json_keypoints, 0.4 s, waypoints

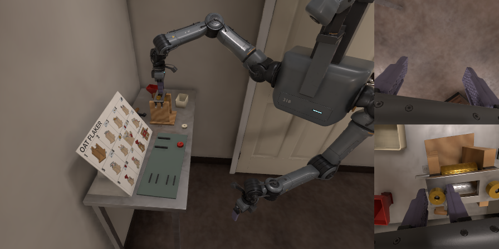R 332 -706 1031, 0 0 -100, 75 66 0, 33. L 461 -10 655, 2 -4 -100, -95 30 -3, 94. Base. Camera 1025 130 1623, -58 -52 -63, -67 74 0
{"right": {"points": [331.4, -705.6, 1151.4, 311.8, -723.0, 1031.3, 351.6, -688.2, 1031.4]}, "left": {"points": [458.0, -4.6, 775.3, 406.2, 7.6, 653.6, 514.9, -26.7, 657.3]}, "base": [0.0, 0.0, 0.000]}

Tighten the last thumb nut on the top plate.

{"right": {"points": [331.5, -705.8, 1151.4, 331.8, -732.0, 1031.3, 331.7, -679.2, 1031.4]}, "left": {"points": [457.8, -4.2, 775.9, 406.0, 8.0, 654.2, 514.7, -26.3, 657.9]}, "base": [0.0, 0.0, -0.001]}
